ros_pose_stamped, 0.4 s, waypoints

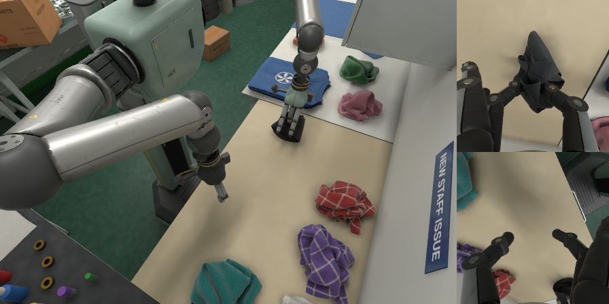R 383 -245 945, 2 0 -100, -87 50 -2, 59, tips 0 -39 145, 23 100 132, 0 38 147, -23 103 129. L 471 180 884, 0 -10 -100, -4 99 -10, 2, tips 0 14 143, 23 -86 142, 0 -6 142, -23 -78 145. Base. Camera 608 -506 1592, -32 49 -81, 87 49 -4
right_pose: {position: {x: 0.3830, y: -0.2454, z: 0.9447}, orientation: {x: -0.500, y: 0.866, z: -0.008, w: 0.009}}
right_gripper: {position: 0.0593}
right_thumb: {thumb_x: 0.0000, thumb_y: -0.0391, thumb_z: 0.1449}
right_index: {index_x: 0.0230, index_y: 0.0999, index_z: 0.1316}
right_middle: {middle_x: 0.0000, middle_y: 0.0379, middle_z: 0.1465}
right_ring: {ring_x: -0.0230, ring_y: 0.1025, ring_z: 0.1289}
left_pose: {position: {x: 0.4712, y: 0.1802, z: 0.8844}, orientation: {x: -0.021, y: 0.999, z: -0.048, w: 0.001}}
left_gripper: {position: 0.0022}
left_thumb: {thumb_x: 0.0000, thumb_y: 0.0136, thumb_z: 0.1431}
left_index: {index_x: 0.0230, index_y: -0.0864, index_z: 0.1417}
left_middle: {middle_x: 0.0000, middle_y: -0.0063, middle_z: 0.1422}
left_ring: {ring_x: -0.0230, ring_y: -0.0778, ring_z: 0.1454}
base: {forward: 0.0000, left: 0.0000, turn_left: 0.000}

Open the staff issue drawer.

right_pose: {position: {x: 0.3827, y: -0.2449, z: 0.9448}, orientation: {x: -0.500, y: 0.866, z: -0.008, w: 0.009}}
right_gripper: {position: 0.0599}
right_thumb: {thumb_x: 0.0000, thumb_y: -0.0394, thumb_z: 0.1449}
right_index: {index_x: 0.0230, index_y: 0.1034, index_z: 0.1282}
right_middle: {middle_x: 0.0000, middle_y: 0.0376, middle_z: 0.1465}
right_ring: {ring_x: -0.0230, ring_y: 0.1024, ring_z: 0.1290}
left_pose: {position: {x: 0.4613, y: 0.1714, z: 0.9267}, orientation: {x: -0.020, y: 1.000, z: -0.004, w: -0.002}}
left_gripper: {position: 0.0000}
left_thumb: {thumb_x: 0.0000, thumb_y: -0.0055, thumb_z: 0.1337}
left_index: {index_x: 0.0230, index_y: -0.0891, index_z: 0.1393}
left_middle: {middle_x: 0.0000, middle_y: 0.0182, middle_z: 0.1282}
left_ring: {ring_x: -0.0230, ring_y: -0.0782, ring_z: 0.1452}
base: {forward: -0.0003, left: 0.0000, turn_left: 0.000}
